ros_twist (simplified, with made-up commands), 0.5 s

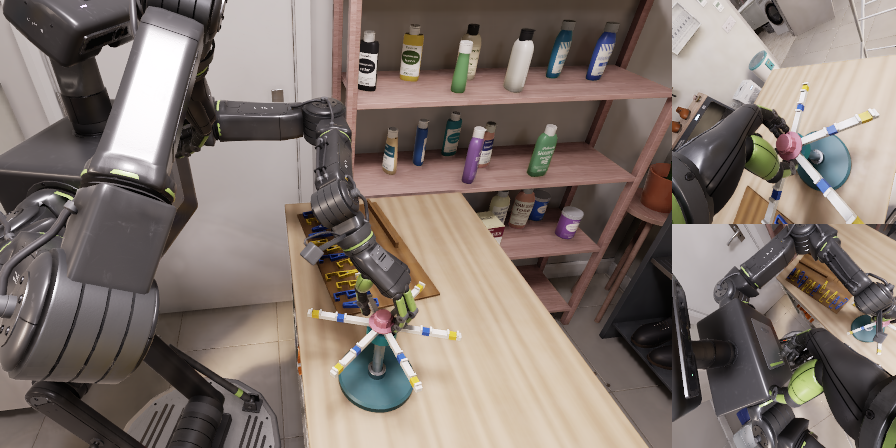R 170 -91 528, -82 1 -57, 42 68 -60, 49, tips 15 15 124, 21 79 125, 4 79 125, -12 80 122, -27 82 110. L 510 -71 181, 2 -1 -100, -92 39 -2, 44, tips 14 -18 124, 23 -78 125, 6 -75 123, -10 -41 61, -22 -40 55. Base. Camera 488 -596 759, -9 80 -59, 99 13 2

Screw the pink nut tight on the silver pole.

right_twist: {linear: {x: 0.002, y: -0.001, z: 0.000}, angular: {x: 0.00, y: 0.00, z: 0.00}}
right_gripper: {position: 0.050}
right_thumb: {thumb_x: 0.000, thumb_y: 0.000, thumb_z: 0.000}
right_index: {index_x: 0.000, index_y: 0.000, index_z: 0.000}
right_middle: {middle_x: 0.000, middle_y: 0.000, middle_z: 0.000}
right_ring: {ring_x: 0.000, ring_y: 0.000, ring_z: 0.000}
right_little: {little_x: 0.000, little_y: 0.000, little_z: 0.000}
left_twist: {linear: {x: 0.002, y: -0.001, z: 0.025}, angular: {x: 0.00, y: 0.00, z: -0.01}}
left_gripper: {position: 0.044}
left_thumb: {thumb_x: 0.002, thumb_y: -0.003, thumb_z: 0.002}
left_index: {index_x: 0.001, index_y: 0.012, index_z: 0.000}
left_middle: {middle_x: 0.002, middle_y: -0.001, middle_z: 0.003}
left_ring: {ring_x: 0.000, ring_y: 0.001, ring_z: 0.010}
left_little: {little_x: 0.000, little_y: 0.001, little_z: 0.006}
cmd_vel: {linear: {x: 0.000, y: 0.000}, angular: {z: 0.000}}
